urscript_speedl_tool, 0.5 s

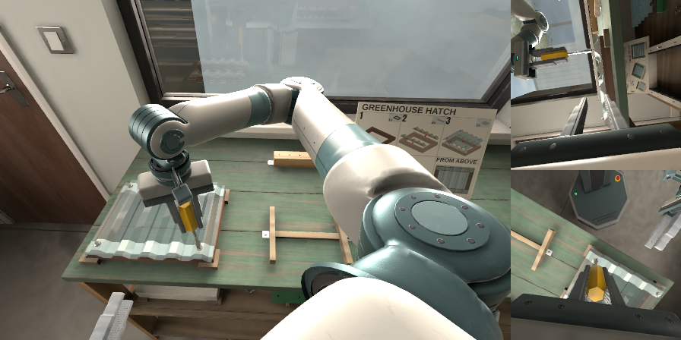R -148 473 308, 0 100 0, -95 0 -32, 28. L -295 574 170, 4 -1 100, 0 100 1, 40. Base. Head -45 44. Camera 641, 0 70 72, 100 0 0

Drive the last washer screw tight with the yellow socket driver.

speedl(in_tool([0.001, 0.000, -0.016, 0.00, 0.02, -1.03]), a=5) # right
rq_move(255) # right
speedl(in_tool([0.000, 0.000, 0.000, 0.00, 0.00, 0.00]), a=5) # left
rq_move(175) # left
set_base([0.000, 0.000, 0.000])
set_head([0.00, 0.00])
